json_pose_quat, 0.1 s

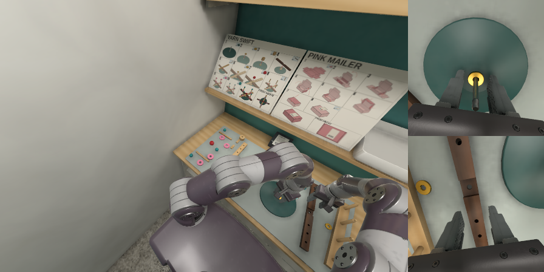R 545 -212 61, 0 0 -100, -16 99 0, 44. L 457 -70 43, 0 0 -100, 49 87 0, 42. Base. Camera 0 53 810, 47 46 -75, 70 -72 0
{"right": {"position": [0.545, -0.212, 0.061], "rotation": [0.001, -0.078, 0.997, 0.001], "gripper": 0.044}, "left": {"position": [0.457, -0.070, 0.043], "rotation": [0.000, 0.252, 0.968, 0.000], "gripper": 0.042}, "base": [0.000, 0.000, 0.000]}

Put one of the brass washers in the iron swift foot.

{"left": {"position": [0.457, -0.071, 0.069]}}
